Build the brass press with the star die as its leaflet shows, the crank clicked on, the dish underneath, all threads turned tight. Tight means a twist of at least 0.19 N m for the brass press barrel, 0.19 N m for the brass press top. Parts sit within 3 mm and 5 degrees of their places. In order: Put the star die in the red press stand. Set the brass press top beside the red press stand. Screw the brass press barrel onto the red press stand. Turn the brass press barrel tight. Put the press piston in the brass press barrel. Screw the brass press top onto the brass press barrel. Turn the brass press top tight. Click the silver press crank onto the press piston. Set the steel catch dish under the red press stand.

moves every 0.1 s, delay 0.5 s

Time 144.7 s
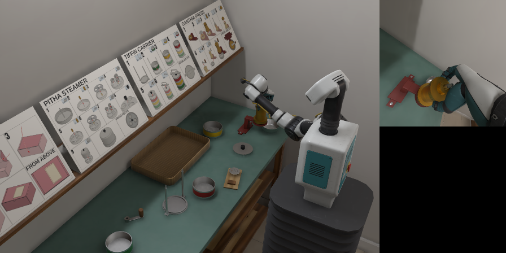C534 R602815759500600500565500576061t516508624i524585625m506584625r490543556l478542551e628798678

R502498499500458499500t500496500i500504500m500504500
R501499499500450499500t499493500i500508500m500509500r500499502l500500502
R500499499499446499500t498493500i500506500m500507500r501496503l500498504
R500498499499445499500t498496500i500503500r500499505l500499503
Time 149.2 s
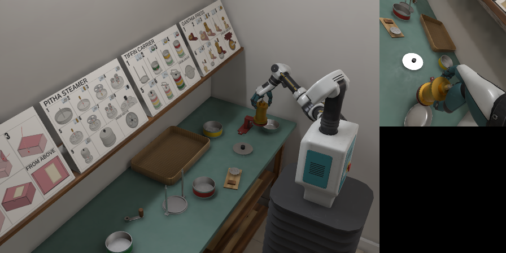C534 R602816759502600501401502490061t514510624i524586625m506587625r490542556l478541551e654780691

R501497497501539501500t505527496i498483499m500483498r500501500
R501497498502544501500
R501497498502550501500
R501497499502553501500
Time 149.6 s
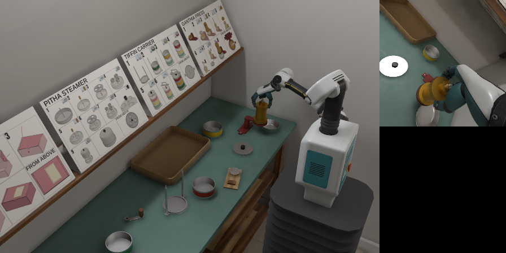C534 R602816759502600501408502539061t514511624i524587625m506587625r490542556l478541551e672779688

R501497499502555500500
R501497498502556500500t499528495
R501497498502555500500
R502497498502555499500
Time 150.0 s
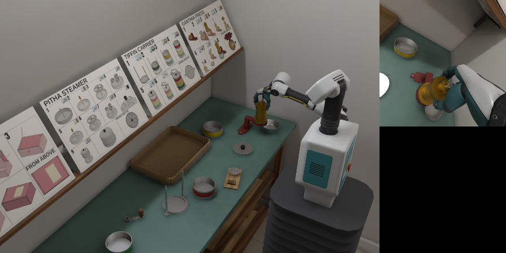C534 R602816759502600501446500584061t516512624i524588625m506588626r490543556l478541551e674784685

R503497498502553499500
R503497497502548499500
R503497497502543499500t511528496
R502497498502535499500t515528496
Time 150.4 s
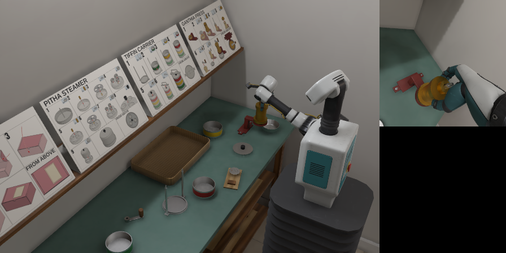C534 R602816759501600500523499597061t518511625i524587626m506586626r490543556l478541551e646800679

R500497500501519500500t519529496m499490498
Rt521527496
R499497503501502501500t523524497i496486499m500494499
Rt523522497i496487499m500495499
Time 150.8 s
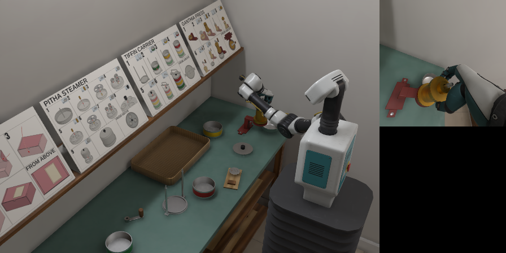C534 R602816759501600501583498555059t506511624i526585626m507585626r490543556l478541551e621794679

Rt523520498m500496499
Rt514512500i497492499m500497499
R499497503501500501500t502502500i500499500m500499500
R499494503501498501500t500498500i501501500m500501500
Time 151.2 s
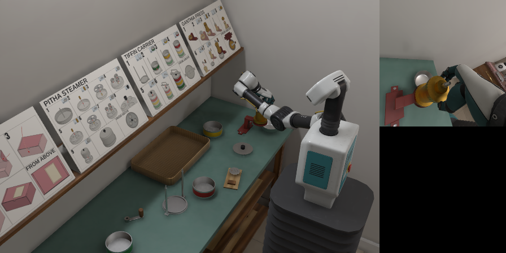C534 R602815757503600501596497527053t503514623i525584626m506580625r490543556l478541551e613785680

R499488503501495501500t501497500i501503500m500503500
R499481502500492501500t503491500i500508500m501507500r500499501l500499501
R500475499500488501500t509486501i499513500m501513500r500500503l501498503
R501472498500486500500t510488501i499508500m501511500r500499504l501498505
R501473498500486500500t508495501i499501500m500506500r500499503
R500475499500487500500t505501501i499497500m500500499r500497504
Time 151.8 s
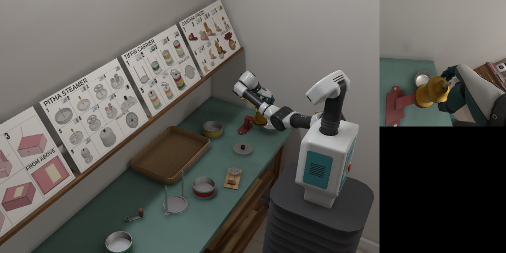C534 R602815758503600502596497529057t502511623i525586626m505582625r490543556l478541551e613786680

R499481499500489500500m500499500r500498504l500500502
R500487499500493500500r500498503
R500493499t501501500r500500502l500500502
Rr500500502l500500502
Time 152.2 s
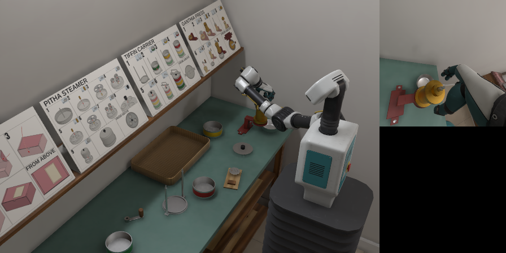C534 R602806759502600502590497543083t509498624i525598626m506594626r490542559l479540554e615787681

R500498498
Rr500501501
R498497497500498500500t500508500i500492500m500491500r500501501
R492496494500495500500t500510500i500489500m500488500
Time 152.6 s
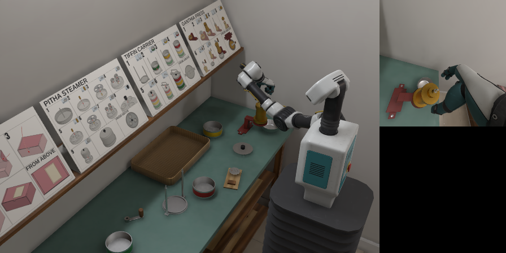C534 R602798759502600502582497557081t514499625i524594626m506595625r490540564l479539557e617787681

R484494489500492500500t500510500i500490500m500488500
R476492484500487501500t500509500i500490500m500488500
R470492481500484501500t500509500i500489500m500490500
R468493480500483500500t500509500i500496500m500495500
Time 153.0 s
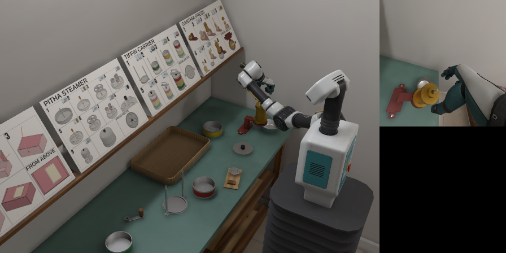C534 R601798759502600502582497557079t515500625i524594626m506594625r490540566l478539559e617787681

R467496480500482500500t500502500i500495500m500497500
R469501481500482500500t500503500
R471507482499482501500t500502499i500497499m500498499
R473514483499482501500t501511498i500494499m500494499r500500498l501500499
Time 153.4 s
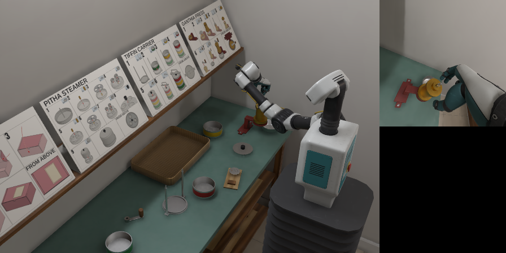C534 R593796754501600502572498569052t515512625i524580626m506578625r490540566l478539559e614788679

R475519484500482501500t500502500i500499500m501500500r499500500l501500501
R476524484500482500500i500501500m500501500
R476527485500482500500r500500501l500500501
R477528486500483501500m500501500
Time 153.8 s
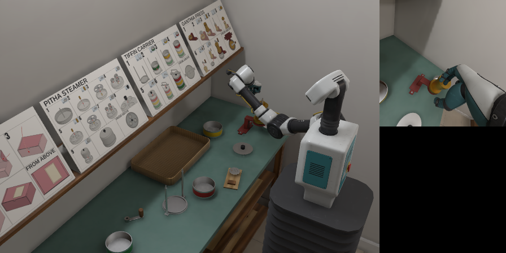C534 R579796747500600502551498586041t515518625i524574626m506574625r490540566l478539559e608792673

R478527486500483501500
R479526486500483501500
R482522488500485501500
R487516491499490500500
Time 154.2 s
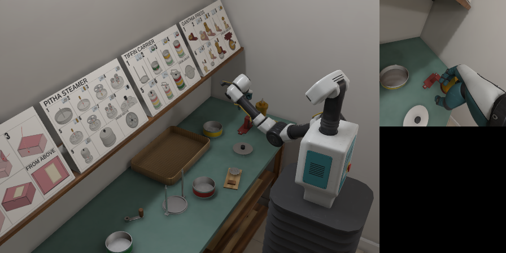C534 R568806741500600501526499597036t515521624i524572625m506573625r490540566l479539560e607799666

R492509494500494500500
R496503496
R499499498500499501500
hold
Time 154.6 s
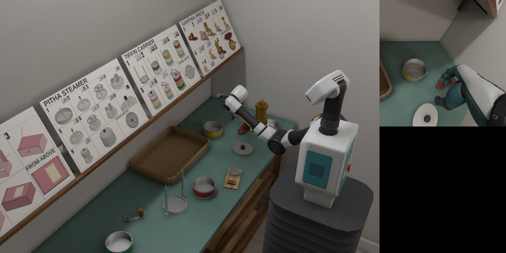C534 R558818735499600500501500600037t515521625i524573625m507573625r490540566l479539560e608806660

hold
hold
hold
R501498500
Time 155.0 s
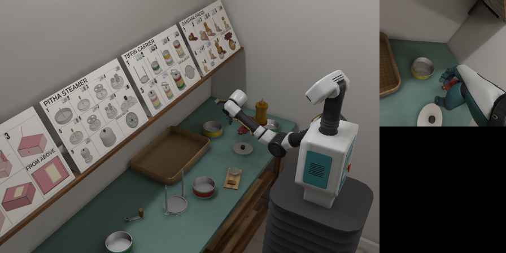C534 R554822733498600500493500600037t515521625i524573625m507573625r490540566l479539560e609808657

R501498501
hold
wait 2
B501503504
B503511515
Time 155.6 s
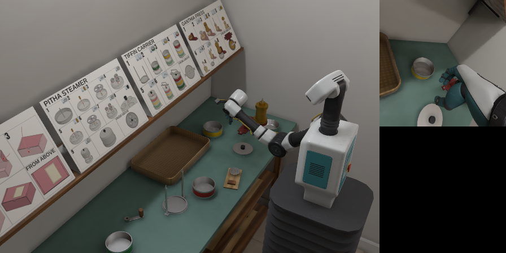C534 R555822734498600500493500600037t515521625i524573625m507573625r490540566l479539560e609808658

B505521530
B508532544
B510541555
B511547564
B511551570
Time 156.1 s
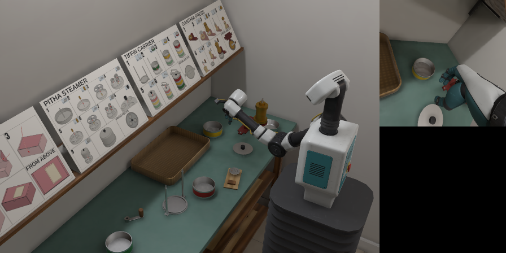C534 R553822733498600500492500600037t515521625i524573625m507573625r490540566l479539560e608808657

B511552572
B511551570
B510547565
B509541558
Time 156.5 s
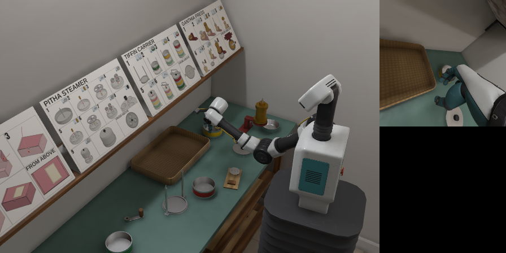C534 R520822709498600499477500597037t515521625i524573625m507573625r490540566l479539560e589808644

B508533547
B506524534
B503513519
hold
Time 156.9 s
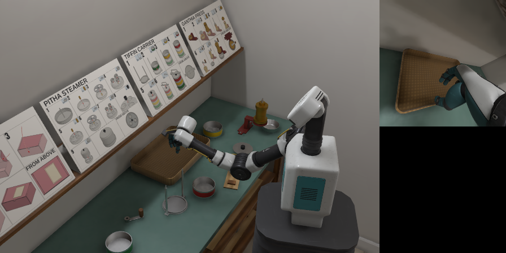C534 R478822666498600499457500590037t515521625i524573625m507573625r490540566l479539560e560808618

hold
R501499502
hold
hold
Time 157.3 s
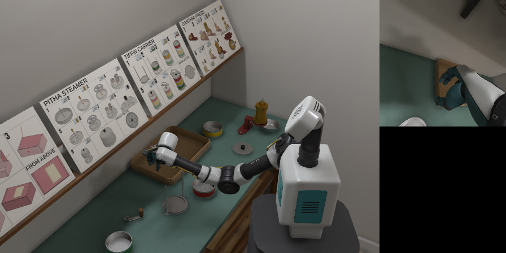C534 R458822635499600499446500584037t515521625i524573625m507573625r490540566l479539560e544808596

hold
hold
hold
hold
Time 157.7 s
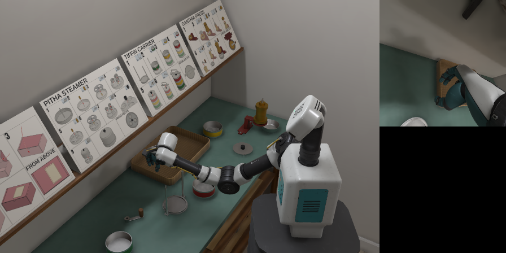C534 R459822637498600498446500584037t515521625i524573625m507573625r490540566l479539560e543808595

hold
R498501493500497500500
R494504486500492500500
R490508480500488500500
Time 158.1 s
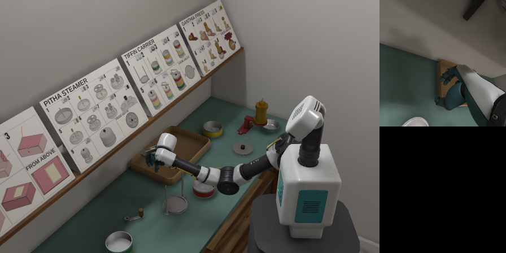C534 R458822635498600499446500584037t515521625i524573625m507573625r490540566l479539560e542807594

R486510476501485500500
R485512473501483500500
R484512472500482500500
R484513471500482500500
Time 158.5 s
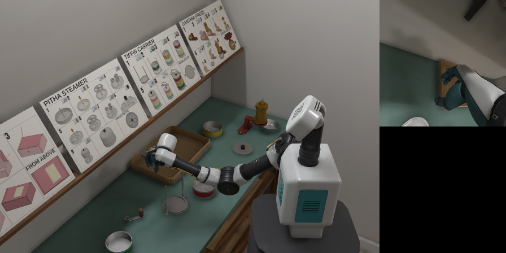C534 R457823634498600499443500582037t515521625i524573625m507573625r490540566l479539560e542808594

R484513471500482501500
R485513472500483501500
R485512472500483500500
R484512471501482500500
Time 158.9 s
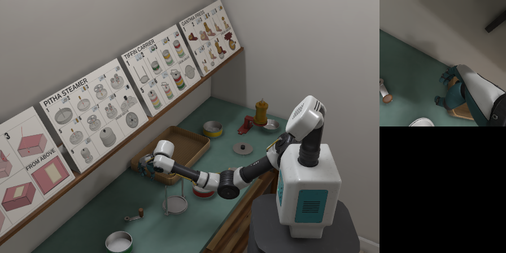C534 R451828624499600499426500567037t515521625i524573625m507573625r490540566l479539560e542809589

R484513471501482501500
R485513472500482501500
R485512472500482500500
R485511474500484500500
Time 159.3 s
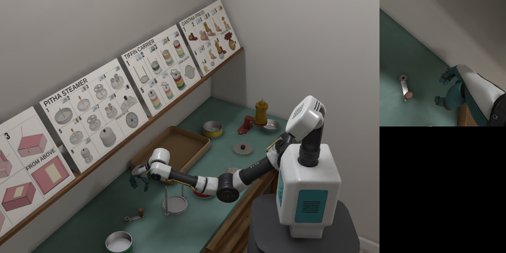C534 R443835612500600499411500545037t515521625i524573625m507573625r490540566l479539560e541808584

R487510476500485500500
R491507481500488501500
R494504488500492501500
R498502494
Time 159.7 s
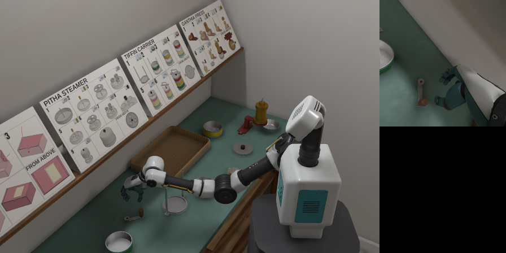C534 R436841600500600500402500519037t515521625i524573625m507573625r490540566l479539560e537806580

hold
R501498498500500500500
R501498499
hold
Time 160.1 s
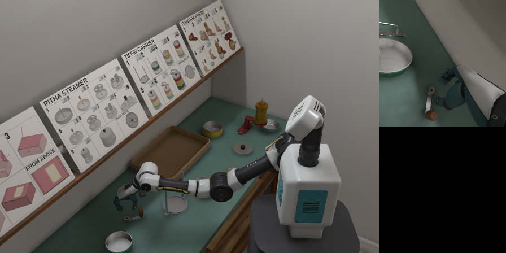C534 R430846591500600500400500499037t515521625i524573625m507573625r490540566l479539560e533800577

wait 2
R501508498t500504499m500499500
R501518497t501513498i500495500m500495499r500500498l500500498
R501521497t500505499i500499500m500499500r500500499l500500499
R501518498t501512497i499494499m500494498r500500498l500500498
R501515499t499494501i500500501m500500501r500500501l500500501
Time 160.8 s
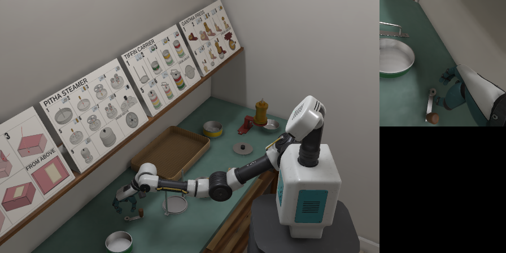C534 R430846590500600500400500497037t515521625i524573625m507573625r490540566l479539560e532799577

R502512499
Ri501502501
R502501499500499500500
hold
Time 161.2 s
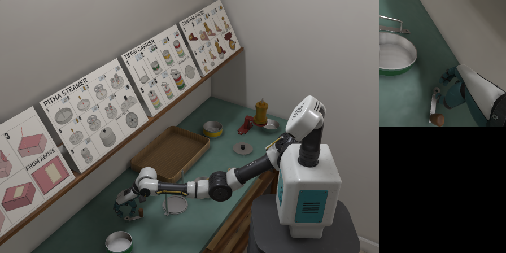C534 R430853590500600500400500497026t516529623i524571625m507570624r490540565l479539558e531799576

hold
Rt501500500
Rt501505500i500493500m500495500
hold
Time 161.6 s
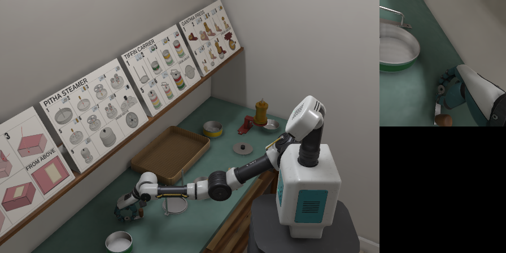C534 R430858590500600500400500497031t515524624i524570626m507570625r490540566l478539559e531798576

Ri500493499m500495500
Rt500504500i500493499m500495500
Rt500504500i500494500m500494500
Rm500499500
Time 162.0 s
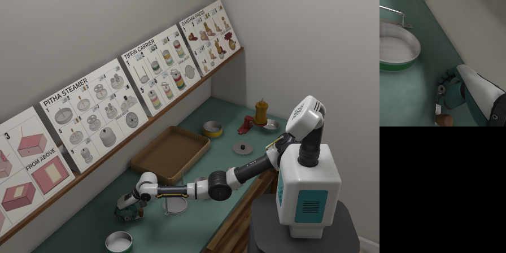C534 R430859590500600500400500496032t515523624i524571626m507570625r490540566l478539559e531798577

Rt500504499i499499499m500498499
Rt501513496i498495498m499494497r500500498l501500498
Rt502521493i498491496m499489495r500500497
Rt502516495i499492497m499491496l501501497
